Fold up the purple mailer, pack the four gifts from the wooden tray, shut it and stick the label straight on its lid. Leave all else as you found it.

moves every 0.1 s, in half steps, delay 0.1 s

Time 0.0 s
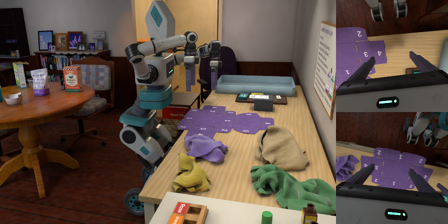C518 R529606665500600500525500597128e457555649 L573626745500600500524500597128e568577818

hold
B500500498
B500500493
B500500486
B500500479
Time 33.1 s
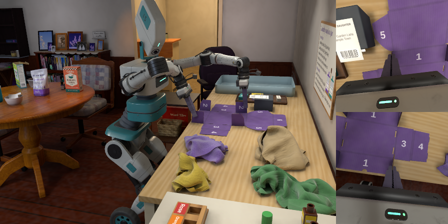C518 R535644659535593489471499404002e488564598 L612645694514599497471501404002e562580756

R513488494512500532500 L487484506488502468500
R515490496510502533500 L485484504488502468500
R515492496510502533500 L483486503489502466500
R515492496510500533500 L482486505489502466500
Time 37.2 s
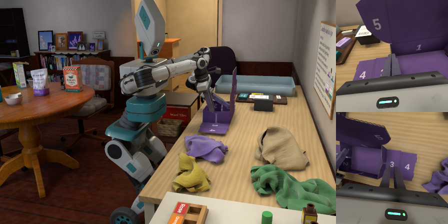C518 R555629635530594517472526408012e473574586 L589645701582551473471496405002e561578781

R493500409533500490500 L503528502490502508500
R487512415534500489500 L503528502486502510500
R483518417534502489500 L503528502483502511500
R482522426533500490500e445530492 L503528502483502511500
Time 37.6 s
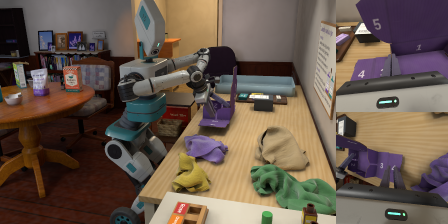C518 R552629615538583541475552418012e456586579 L589644702580551468471486405002e561580787

R490536457526500493500 L503528502487502508500
R502548494517500497500 L503528499491502506500
R511554524508500498500 L501528498494500506500
R513554538504500498500 L502528497
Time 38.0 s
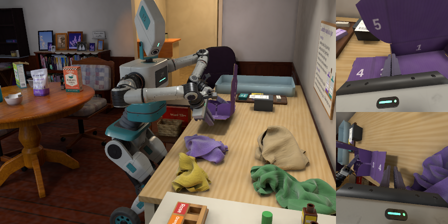C518 R551637608542573554478566428012e448592578 L589645703579550463471478407002e560582793

R515550543
R514540540 Le504506491
R515512536 L502528494509502501500
R512482532 L500528493520502499500
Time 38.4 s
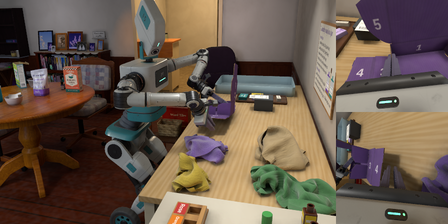C518 R553646618542572555479567429012e450594577 L589645703579550464471478407002e559582793

R513468535 L499528490527500496500
R513468538 L501530491527500496500
R513476535 L502530494521500497500
R511486527 L502530497514502500500
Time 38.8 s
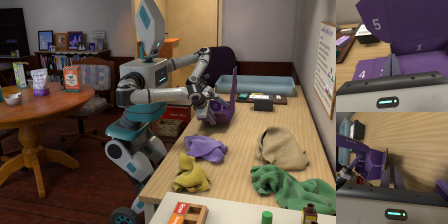C518 R556640625542572555479567429012e452592578 L589644701581551473471495404002e561579783

R508494513 L503530499509502501500
R503500502
R503502499
hold
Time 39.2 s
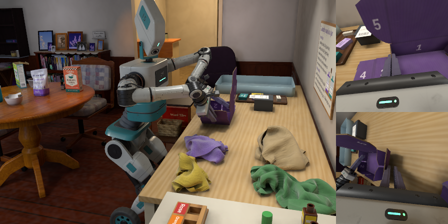C518 R556638628543572555479567429012e454591578 L589644701582551474471499404002e562578780

hold
hold
R504504498
R506504499
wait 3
